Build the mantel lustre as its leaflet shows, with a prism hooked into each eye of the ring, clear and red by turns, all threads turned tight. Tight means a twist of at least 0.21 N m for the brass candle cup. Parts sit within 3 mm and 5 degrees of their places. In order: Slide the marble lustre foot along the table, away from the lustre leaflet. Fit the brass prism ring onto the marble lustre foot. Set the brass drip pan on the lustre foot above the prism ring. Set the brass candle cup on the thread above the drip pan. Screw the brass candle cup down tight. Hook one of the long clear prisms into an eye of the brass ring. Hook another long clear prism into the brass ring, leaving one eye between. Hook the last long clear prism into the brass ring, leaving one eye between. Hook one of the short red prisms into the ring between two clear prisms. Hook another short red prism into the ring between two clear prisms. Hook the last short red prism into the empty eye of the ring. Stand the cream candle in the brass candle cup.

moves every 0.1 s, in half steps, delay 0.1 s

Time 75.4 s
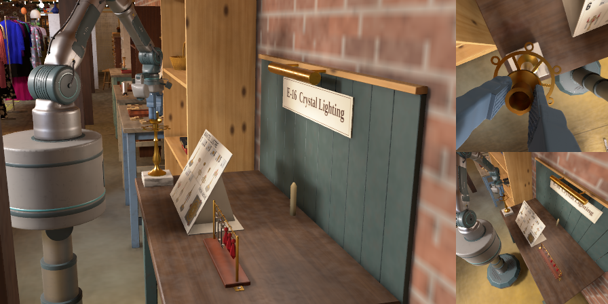C513 R420592797501600500449500414029e386463736

R491496508500616500500
R493496510500616500500
R498496510502616501500
R500496510502614500500
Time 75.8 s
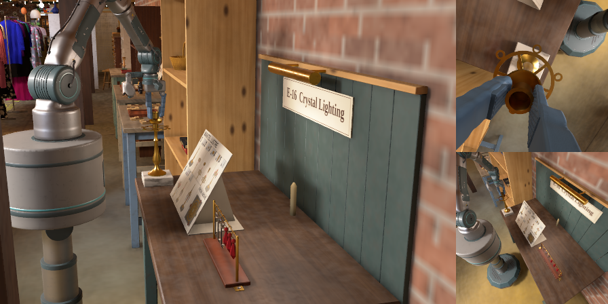C513 R418592800500600499402500479029e386463737

R504496510502614500500
R506498509502616500500
R509498507502616499500
R511498505502616499500
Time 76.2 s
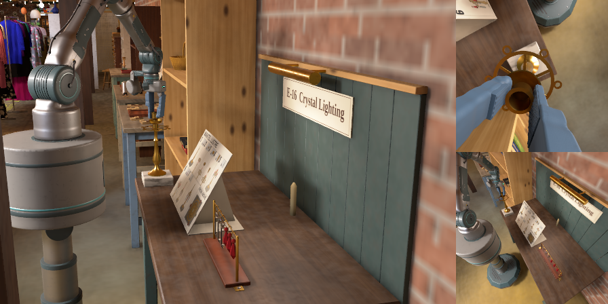C513 R419592803499600499418500557028e386465739

R513498504501616499500
R513498501501616498500
R514498497501614498500
R515498494500614498500
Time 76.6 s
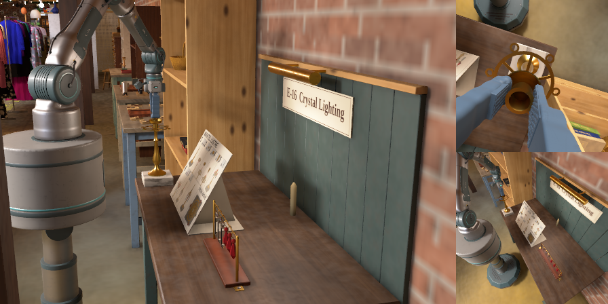C513 R421592804499600500486500599028e388466740

R513498491500614498500
R513498488499616498500
R511498486499616498500
R507498484499614498500
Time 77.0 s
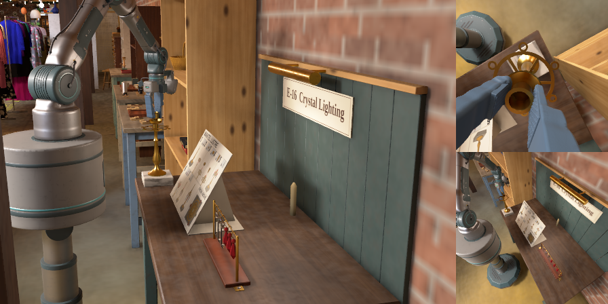C513 R424592804499600500563500577028e389466739

R507498482498614499500
R503498481498612499500
R500498484498592499500
R499496486500566500509
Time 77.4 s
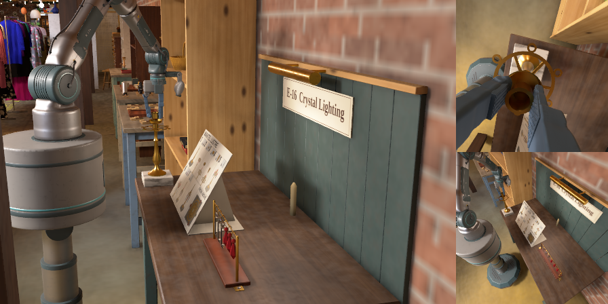C513 R425592801500600501600500507028e390465738

R499496490500536498500
hold
hold
R500498498500496500500
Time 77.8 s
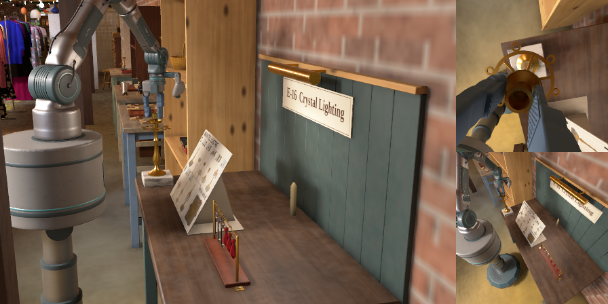C513 R425592800500600501597500475038e389465737

R502498501500476500500
R505498505500452500500
R501496508500422500500
R497498512500398502500
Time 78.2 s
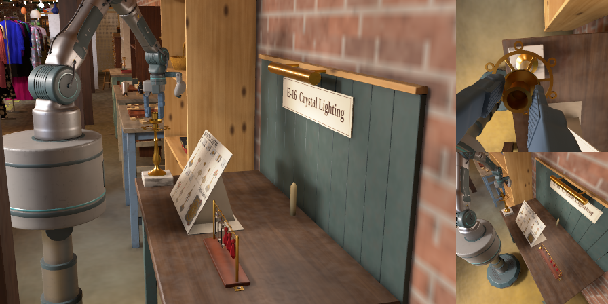C513 R426592800500600501600500492038e390465737

R493498514500386500500
R490498512500386500500
R488496510502386501500
R485496506502384501500
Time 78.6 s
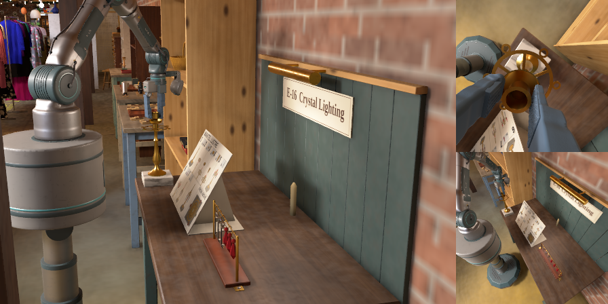C513 R425592803500600500578500563038e389466739

R483496504500384500500
R480496501500386500500
R481496497501386502500
R484498493500384502500
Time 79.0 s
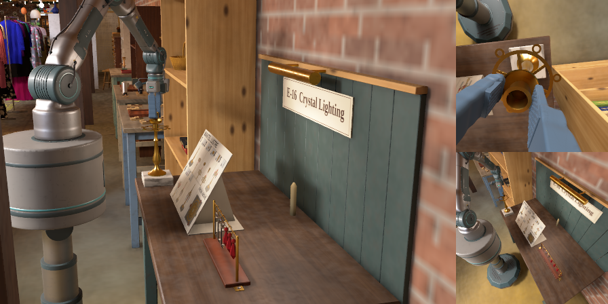C513 R422592805500600500507500600038e388466740

R485498490502384500500
R486498486502386501500
R486496484500386500500
R490496482499384501500
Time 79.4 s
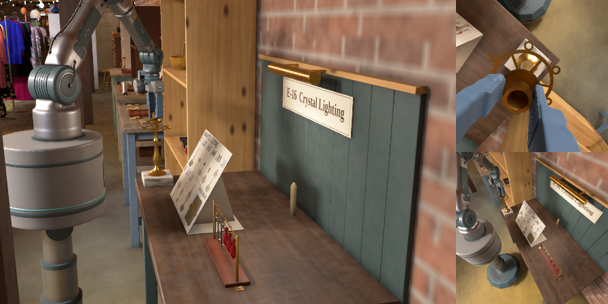C513 R419592804500600500432500573038e386465739

R492498481498384501500
R496498480500386500500
R500496480500386500500
R504496478500386500500
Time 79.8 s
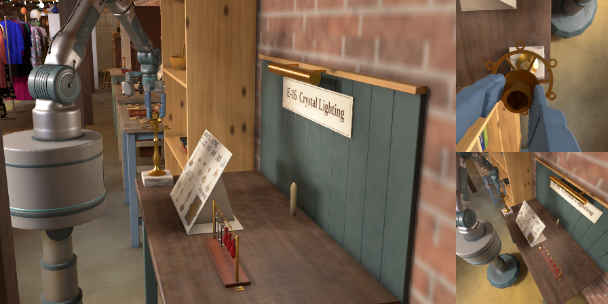C513 R417592801500600499400500499038e385464738

R508498481500384500500
R510498483500384500500
R513498485500384500500
R515496489500386500500
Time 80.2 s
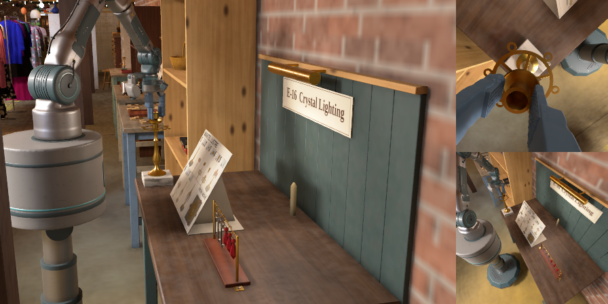C513 R419592797501600500433500426038e386462736

R517496493500386500500
R516496497500386500500
R516498498500384500500
R514498501500388500500
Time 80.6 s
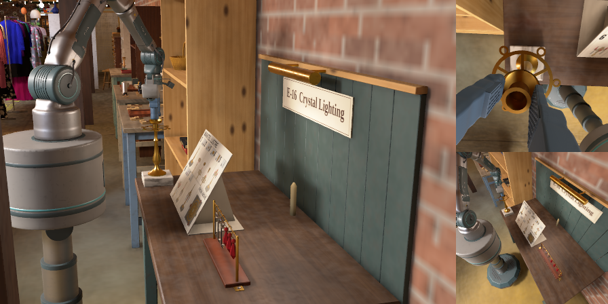C513 R422592796500600500508500400038e388463735

R512498503500408500500
R507498504500432500500
R503498500501464498500
R500496497501488499500
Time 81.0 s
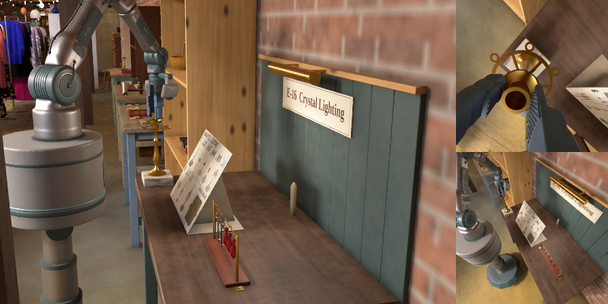C513 R425592797500600500568500427038e389464736

hold
R499498496500500500500
hold
R499498499
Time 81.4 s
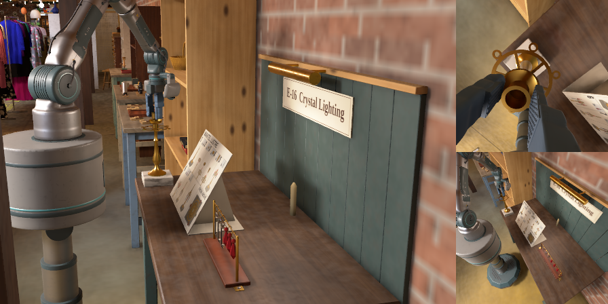C513 R425592797500600500572500431038e389464736

R499496499500500500488
R496496498
R494496500
R496498501
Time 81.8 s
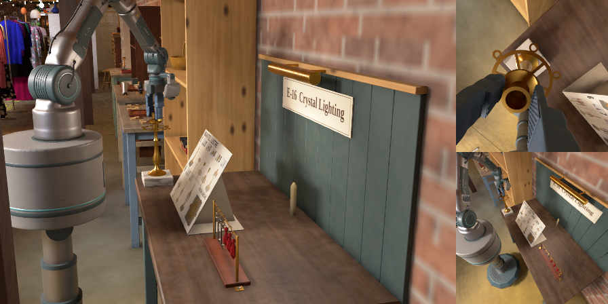C513 R425592798500600500572500431037e389464736

R499496499500504500500
R497496494500524500500
R496496493500548500500
R491496492500578500500
